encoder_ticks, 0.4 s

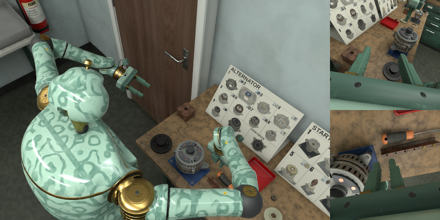R joints 86 44 -104 101 -125 87 34, 448 -221 158, 2 -2 -100, 1 -100 2, 17. L joints 117 76 -147 114 -164 -34 68, 410 238 272, 35 -86 -37, -93 -37 -1, 54. Torso joints 462. Base. Camera -71 -521 1283, 38 47 -80, 76 -65 -3
3024,2546,864,3193,623,3035,2430,17,3380,2909,370,3340,178,1661,2823,54,462,0,0,2048

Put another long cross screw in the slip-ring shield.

2955,2679,845,3195,613,2936,2360,17,3380,2908,370,3340,178,1661,2823,54,462,0,0,2048
